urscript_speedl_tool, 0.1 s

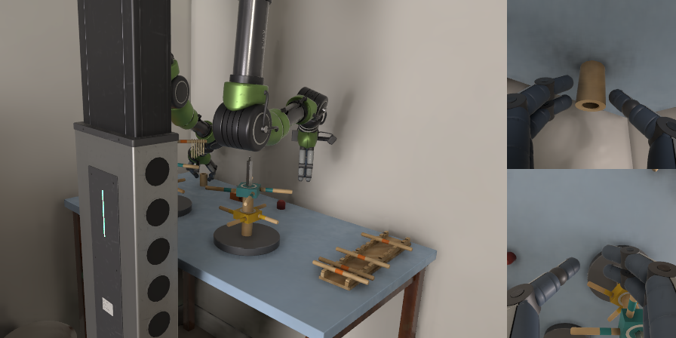R 170 380 1371, 0 100 1, -10 1 -100, 24, tips 0 -21 145, 12 20 147, -12 20 147. L -185 538 1858, 9 85 53, -99 0 16, 38, tips 0 28 145, 12 -27 146, -12 -28 146. Base. Camera 582, 1 26 97, 100 -4 0

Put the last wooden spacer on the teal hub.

speedl(in_tool([0.000, 0.000, 0.000, 0.00, 0.00, 0.00]), a=5) # right
rq_move(206) # right
set_thumb([0.000, 0.000, 0.000]) # right
set_index([0.000, 0.000, 0.000]) # right
set_middle([0.000, 0.000, 0.000]) # right
speedl(in_tool([-0.001, 0.004, 0.014, 0.00, 0.00, 0.00]), a=5) # left
rq_move(177) # left
set_thumb([0.000, 0.034, 0.012]) # left
set_index([0.000, -0.022, 0.007]) # left
set_middle([0.000, -0.012, 0.014]) # left
set_base([0.000, 0.000, 0.00])
